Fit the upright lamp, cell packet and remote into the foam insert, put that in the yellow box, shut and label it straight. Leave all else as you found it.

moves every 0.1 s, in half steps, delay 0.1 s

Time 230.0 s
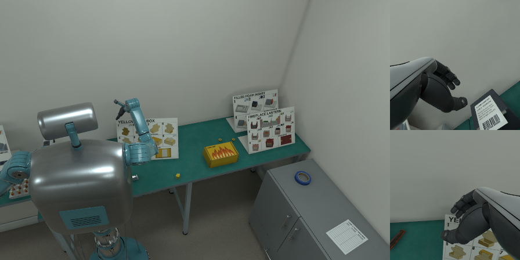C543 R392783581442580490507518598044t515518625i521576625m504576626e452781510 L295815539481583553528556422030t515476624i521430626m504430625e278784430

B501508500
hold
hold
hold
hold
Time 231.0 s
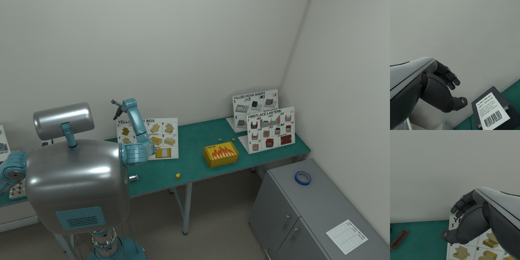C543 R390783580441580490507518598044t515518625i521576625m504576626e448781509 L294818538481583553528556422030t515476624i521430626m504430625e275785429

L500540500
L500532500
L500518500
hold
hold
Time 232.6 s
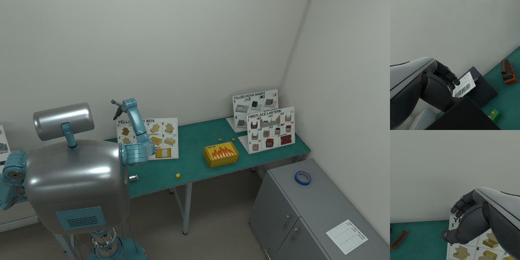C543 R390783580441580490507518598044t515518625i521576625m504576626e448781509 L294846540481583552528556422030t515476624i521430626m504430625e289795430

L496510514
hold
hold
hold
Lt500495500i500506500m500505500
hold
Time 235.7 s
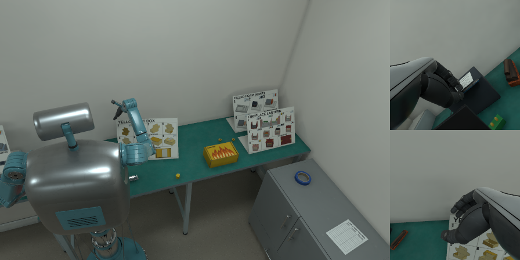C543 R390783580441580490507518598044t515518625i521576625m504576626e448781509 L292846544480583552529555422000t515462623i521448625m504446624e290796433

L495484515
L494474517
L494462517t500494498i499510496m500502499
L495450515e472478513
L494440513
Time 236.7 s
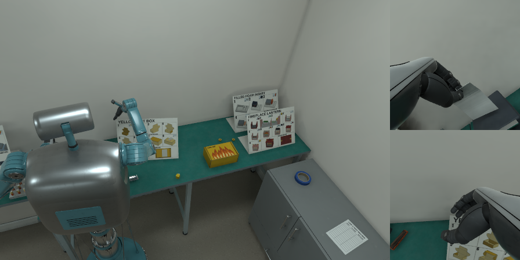C543 R390783580441580490507518598044t515518625i521576625m504576626e448781509 L290817550478582553530558424000t515460623i521451624m504447624e279788438

L497394492520480509500e503502508
L498394490521478512500e512508512
L499394488523476513500e516510518
L501396485523476513500e519512525
L501402483523476513500m500503499e520512527
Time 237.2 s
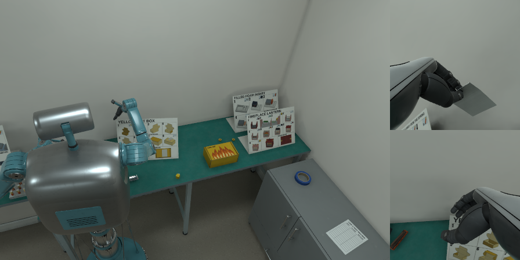C543 R390783580441580490507518598044t515518625i521576625m504576626e448781509 L289788547460568561536573442000t515460623i521451624m504447624e280788440

L502422487519480511500
L502446492514486507500
L500472496
hold
L500498500
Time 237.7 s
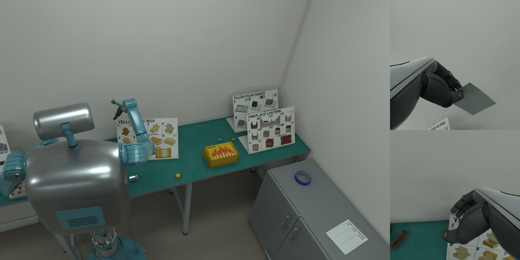C543 R390783580441580490507518598044t515518625i521576625m504576626e448781509 L289773545448557563538582457000t515461623i521451624m504447624e284790446

hold
Lt501493499m501503498
B500497499
B501492498
L502500501 B502487496
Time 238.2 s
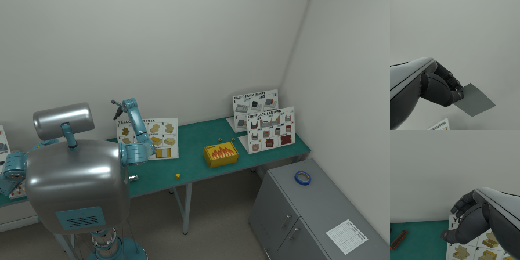C543 R390783580442581490507518598044t515518625i521576625m504576626e449781509 L289773545448557563538582457000t515461624i521451624m504447624e284790446

Lt502492497i499509496m500504498 B502483494
B502478492
B503472490
B503467489
B503463488
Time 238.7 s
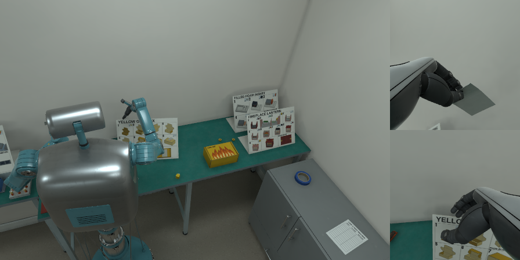C543 R406783584441581491510518598044t515518625i521576625m504576626e461781511 L304773551450557565536582456000t515461624i521451624m504448623e295790452

B504459486
B505455484
B505451483
B505448482
B505444481
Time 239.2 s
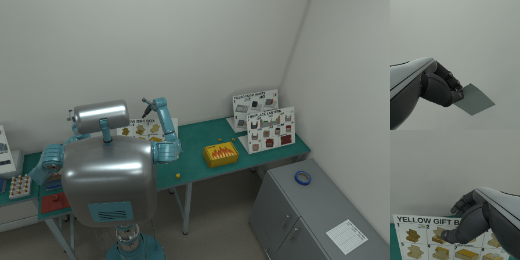C543 R439783590441580495516518597044t515518625i521576625m504576626e488781513 L335773563454557568534582453000t515461624i521451624m504448623e318790464

B505441480
B506438479
B506435478
B506433477
B506431476
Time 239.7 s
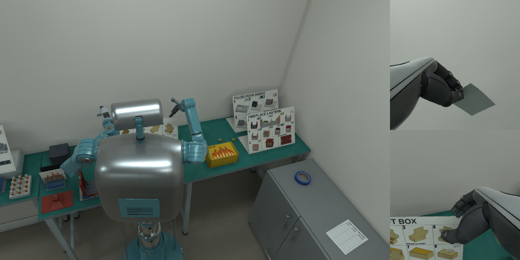C543 R484783594441580500523518596044t515518625i521576625m504576626e526781514 L378773576459557571530582451000t515461624i521451624m504448623e353790478

B507429476
B507428476
B506428475
B506427475
B507427475
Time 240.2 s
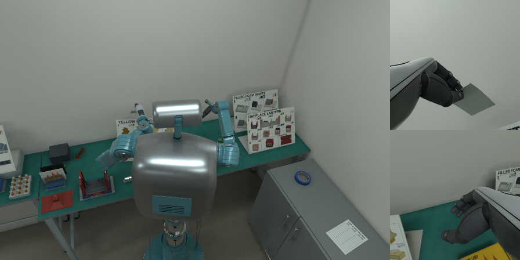C543 R537783595441580505532518593044t515518625i521576625m504576626e571781511 L430773587466557575525582448000t515461624i521451624m504448623e395790492

Lt503491497i499508497m500505497 B507427475
B506428475
B506429476
B506430476
B506431476
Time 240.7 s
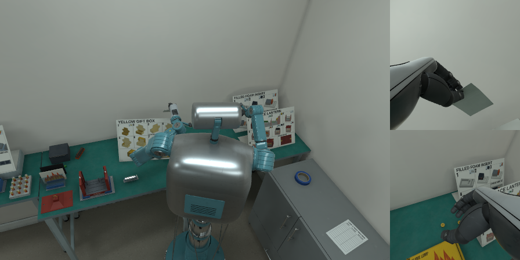C543 R591783590441580511541518590044t515518625i521576625m504576626e616781504 L483773593473557578520582446000t515462624i521452625m504449623e440790501

B506433477
B506436478
B506439479
B506442480
B505445482
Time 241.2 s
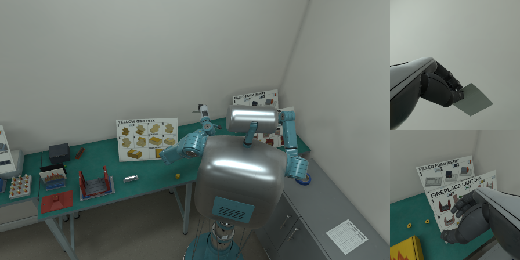C543 R638783582443580516548518586044t515518625i521576625m504576626e657781494 L531773594480557580515582445000t515462624i521452625m504449623e481790506

B505449483
B505452483
B504456485
B504461487
B504465488
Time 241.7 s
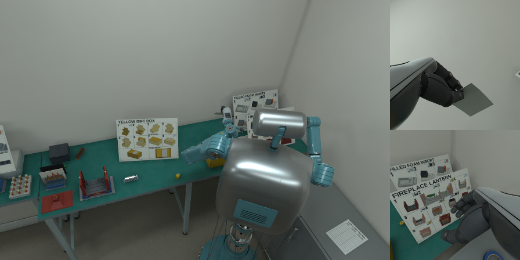C543 R673783573444580519554518582044t515518625i521576625m504576626e687781483 L567773592485557581512582444000t515462624i521452625m504449623e512790507

B503469489
B502474491
B502480493
B502485495
B501489496
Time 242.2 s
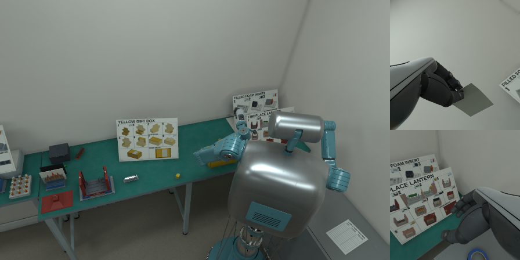C543 R691783567444580521557518581044t515518625i521576625m504576626e704781477 L587772589488557581510582444000t515462624i521452625m504449623e530790507

B501494498
hold
hold
hold
hold
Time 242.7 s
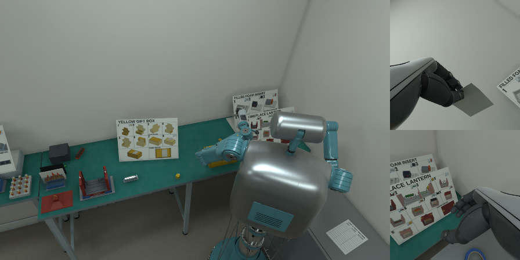C543 R694783567445580522557518580044t515518625i521576625m504576626e707781475 L589773589489557581509582443000t515462624i521452625m504449623e533790507

hold
hold
hold
L489520493498496500500
L480542484498494500500
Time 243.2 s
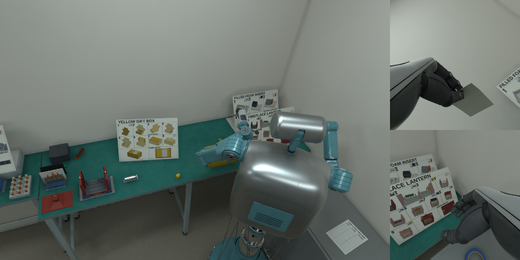C543 R694783567445580522557518580044t515518625i521576625m504576626e707781475 L589773589488557581510582443000t515462624i521452625m504449623e533790507

L469566475496490498500
L461582470494488499500
L460592468494486499500e479510454
L464594466494486501500
L468596467494488501500
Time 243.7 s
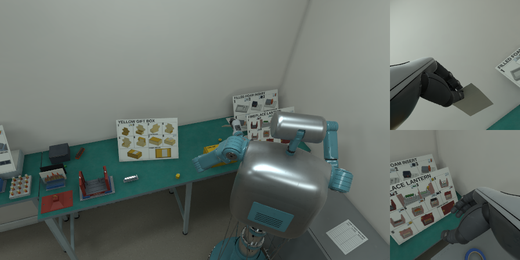C543 R694783567445580522557518580044t515518625i521576625m504576626e707781475 L580793582481561577516579441000t515462624i521452625m504449623e529793497

L475596469494488499500
L481588476496492498500
L490576483496494500500e506508481
L495564490e507506491
L498550496
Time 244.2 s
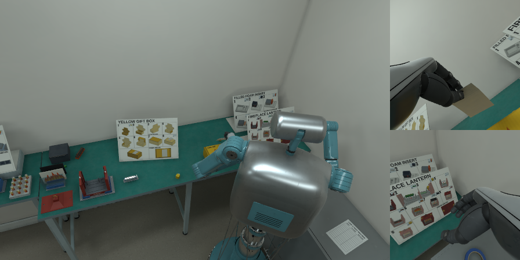C543 R694783567445580522557518580044t515518625i521576625m504576626e707781475 L574816575475564573521577439000t515462624i521452625m504449623e528796487

L500528498t502490497i499509496m500503499
L500508500
hold
L500500500
L502500500500500498500
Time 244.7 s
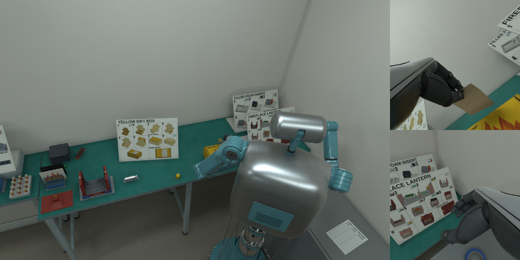C543 R694783567445580522557518580044t515518625i521576625m504576626e707781475 L574821575475564572521577439000t515462624i522452624m504449623e530797486

L502504502501494494500
L504506504503488490500
L505506506505484489500
L504506504503486490500
L502504502501492494500
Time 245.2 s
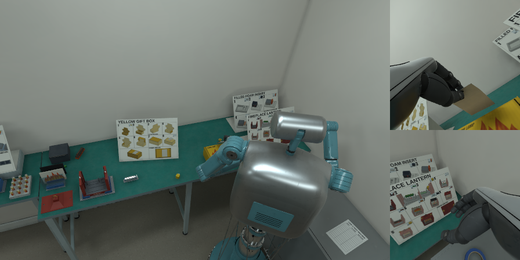C543 R694783567445580522557518580044t515518625i521576625m504576626e707781475 L575822576473564572531576443000t515462624i522452624m504449623e534799486

hold
hold
L500512498500498500500
L500526496
L503528490496498498500
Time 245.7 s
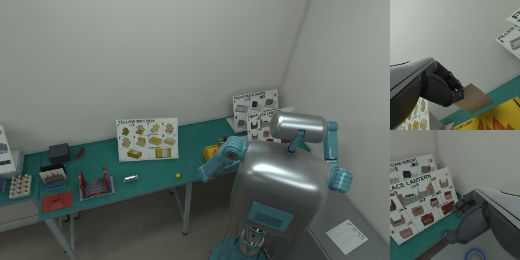C543 R694783567445580522557518580044t515518625i521576625m504576626e707781475 L575824575472565571534576445000t515462624i522452624m504449623e537800486

L506526483492500497500
L508524479492500497500
L506524481490500497500
L504524483490500497500
L505524487489500495500
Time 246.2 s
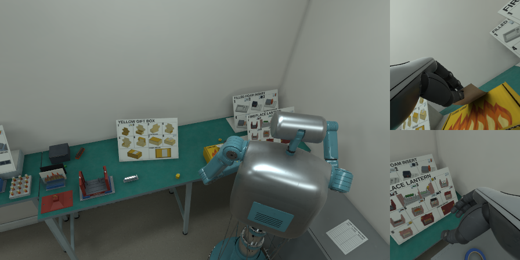C543 R694783567445580522557518580044t515518625i521576625m504576626e707781475 L576831571474570566536571439000t515462624i522452624m504449623e538801483

L505526487487500495500
L505526489487500495500
L505524489490500497500e500500500
L503522490490500497500
L501514494
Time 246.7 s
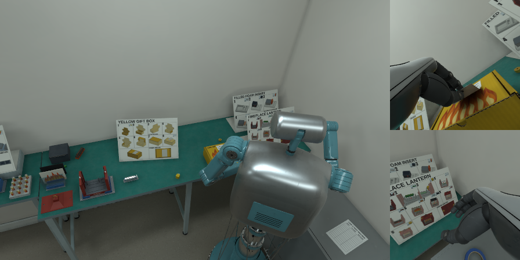C543 R694783567445580522557518580044t515518625i521576625m504576626e707781475 L578838568476577559539563433000t515462624i522452624m504449623e539802482

hold
hold
hold
L498500502492500497500t501495498i499504498m500502499
L496500504483500494500t500499500i500501500m500500501
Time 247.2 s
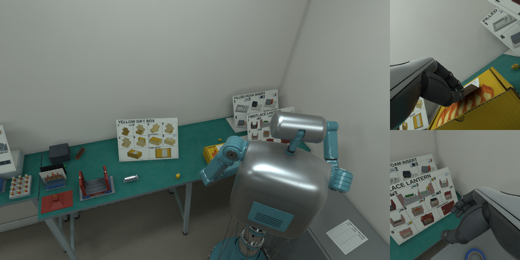C543 R694783567445580522557518580044t515518625i521576625m504576626e707781475 L578839567477579557539561431000t515462624i522452624m504449623e539802482

L497498506481500492500t500501500i500499500m500499500
L497500506481500494500t500502500i500498500m500498500
L495500511481502494500t500502500i500497500m500497500
L493498513481502494500t500503500i500497500m500496500
L494498515481504494500t499509500i500487501m500490501
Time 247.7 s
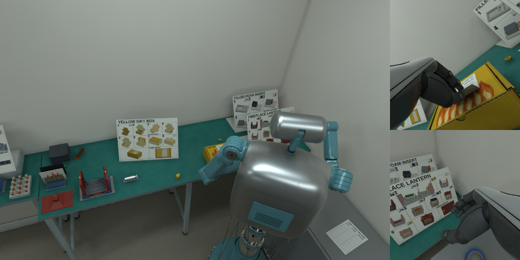C543 R694783567445580522557518580044t515518625i521576625m504576626e707781475 L577840569483589542542546422002t516465624i522450625m504447624e538801483

L493500513479504494500t499514499i500484500m500487501
L497502508479504494500t499515499i499486500m500489501
L499504506481504494500t499512499i499492500
L500504504481506494500m500497501
L500504502481506494500
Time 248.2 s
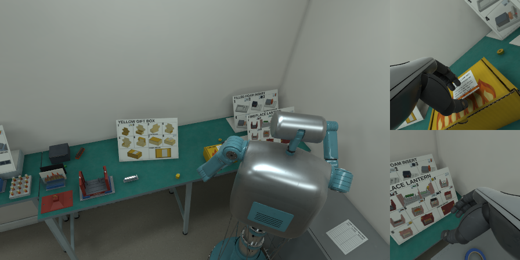C543 R694783567445580522557518580044t515518625i521576625m504576626e707781475 L576841571489596526541529413033t515481623i522433625m504433625e536799487

L500506502481504492500t500501501
L498506504481504492500t500499501
L498506504481504492500t500497501
L498508504481504494500t500495501
L498508504481504494500t501494501
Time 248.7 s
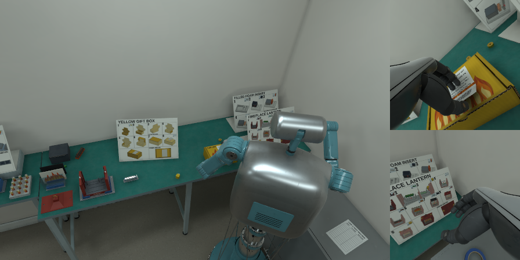C543 R694783567445580522557518580044t515518625i521576625m504576626e707781475 L577842570496599510538510408036t514483624i521432625m504432625e535798491

L499508506481506492500t501492500e492490523
L497510506481506492500t501491500
L497510506481504494500t501492499
L496508504t501492499
L498506502496500498500t501492499
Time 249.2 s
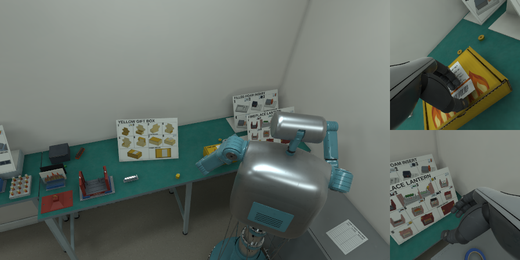C543 R694783567445580522557518580044t515518625i521576625m504576626e707781475 L577844571503600493534492406031t515479625i521432625m504432625e534796496

L498506500
Lt500494499i500501500m500501500
Lt500492498i500503499m501503499
Lt500490498i499505499
L498504500t501491498m500502499
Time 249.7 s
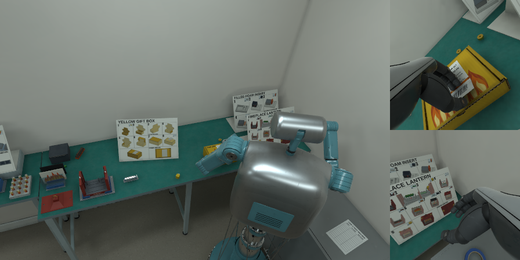C543 R694783567445580522557518580044t515518625i521576625m504576626e707781475 L577845570503600492534491406026t515475624i521434624m504434625e534796496

L500502498t500497499i500498500m500498500
L501502494t500507501i500490502m500492501
L503502492t500513501i500486501m500488501
L505502487t499515501i500487501m500489501
Lt499516501i501487501m500490501
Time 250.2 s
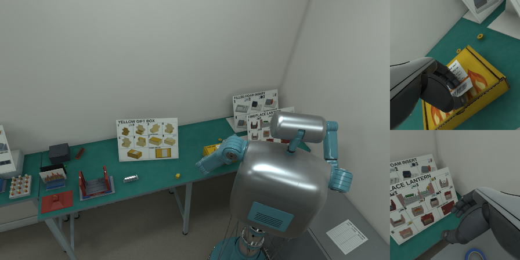C543 R694783567445580522557518580044t515518625i521576625m504576626e707781475 L577844570503600492534492406031t516474624i521429625m504427625e534796496

L501502494i501490501m500493501
L497492508504502502500t500503500i501492500m500495500
L488484523508502503500t501498500
L481486548513500505500i500501500m500501500
L477496565515500506500t500498500i500504500m500503500
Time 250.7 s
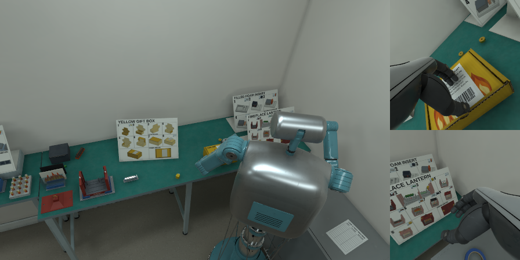C543 R694783567445580522557518580044t515518625i521576625m504576626e707781475 L576842572502600496533496406054t515486624i522417625m504418625e534796496

L480508558513500505500
L486516538508500503500i500503500m500502500
L494516519
L499514506
hold
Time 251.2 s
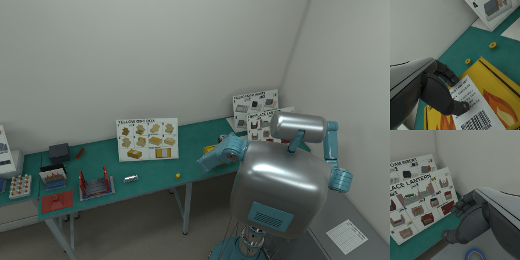C543 R694783567445580522557518580044t515518625i521576625m504576626e707781475 L572844583498600504534504406049t515485624i522422625m504421625e535795500

hold
Lt501499500
hold
L500508498
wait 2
L500508498500500500500t502499501
L500508498498500500500
hold
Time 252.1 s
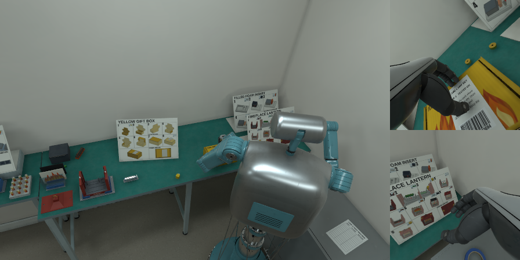C543 R694783566445580522557518580044t515518625i521576625m504576626e707781475 L572845583499600504533504406048t514485624i522422625m504421625e535795500

Lt502499500
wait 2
L500502498
L500496496t503499500
L504496483500500500500
L509500473498500498500t500501500
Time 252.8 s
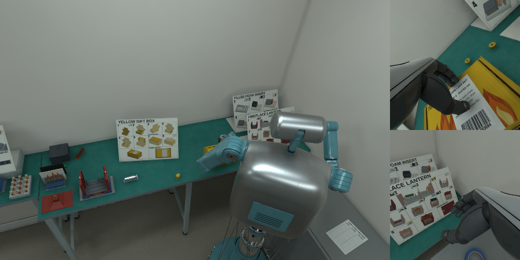C543 R694783567445580522557518580044t515518625i521576625m504576626e707781475 L572844583499600503533503406047t517484625i522422625m504421625e535795500

L510508477t498501500
L505512489
hold
hold
L500510498498500500500i499500500
hold
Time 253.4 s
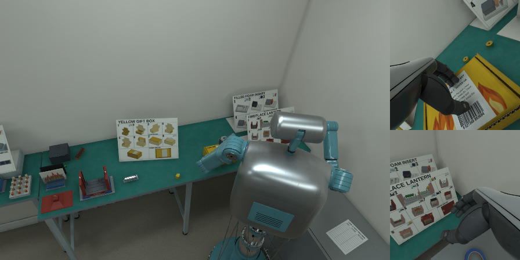C543 R694783567445580522557518580044t515518625i521576625m504576626e707781475 L573845579499600503534503406048t515485625i521422625m504421625e535796498

hold
L500502498
L501496494
L506498481m500501500
L509500471500500500500
L508506477i501500500
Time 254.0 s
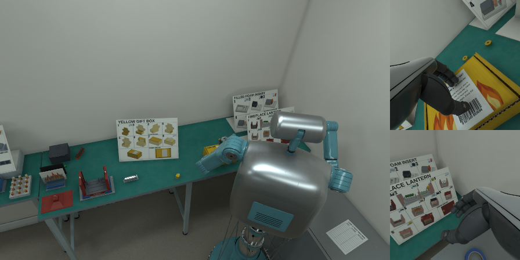C543 R694783567445580522557518580044t515518625i521576625m504576626e707781475 L574844576499600502534502406048t515485624i521422625m504422625e535796497

L503510492e498500496
L502510498e498498502
Lm500499500
hold
hold
L500502502
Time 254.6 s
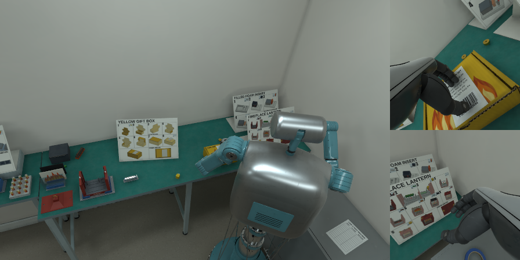C543 R694783567445580522557518580044t515518625i521576625m504576626e707781475 L575845575499600503534503406048t515485624i521422625m504422625e534796495

L499496506
L492496521
L487498534
L491504527
L495510513
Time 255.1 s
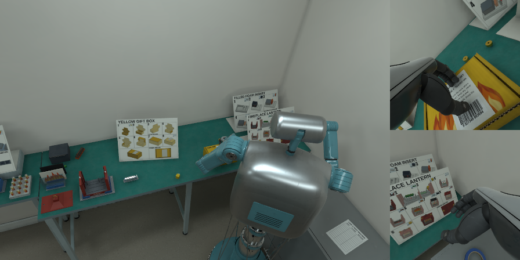C543 R694783567445580522557518580044t515518625i521576625m504576626e707781475 L573844579499600502534502406048t515485624i521422625m504421625e534795498

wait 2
Li500497501
hold
Li500496501m500499501
Li500495501
Rt500498500i500502500m500502500 L500506496t500502500i500492501m500497501
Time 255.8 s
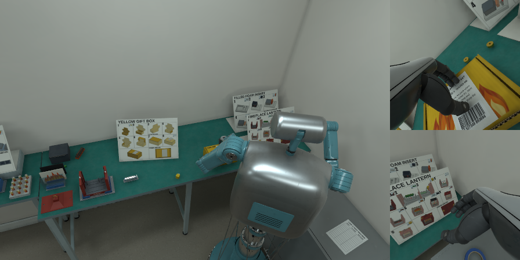C543 R694783566445580522557518580044t515518625i521576625m504576626e707781475 L573845580499600503533503406047t515485624i521424625m504422625e535795499

Rt500492500i500508500m500508500 L504492485t500508500i500485500m500491500
Rt500487500i500513500m500513500 L511472469500500500500t500510500i499481499m500486500
L517450454508500503500i500490499m500491500
L520438440519500508500i500499500m500497500
L523436435527500509500i500504500
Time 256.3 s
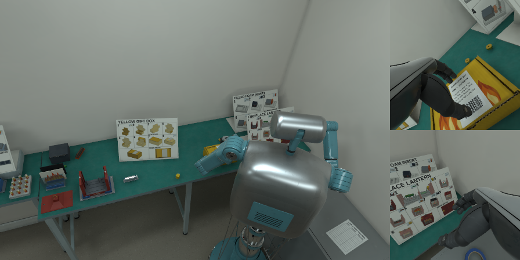C543 R694783567445580522557518580068t515506625i521588625m504589626e707781475 L576837573498600507533508406071t515494625i521406625m504409626e533796495

L522440439531500511500e488506463
L519454452525500509500i500502500
L512466464519500508500
L506482481
L503494494
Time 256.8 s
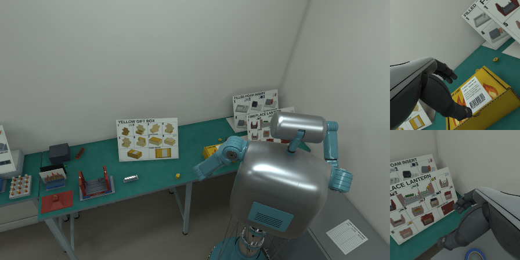C543 R694783567445580522557518580070t515505625i521589625m504589626e707781475 L580824561490595529532531410070t515495624i521411625m504410626e530797486

hold
hold
hold
hold
hold
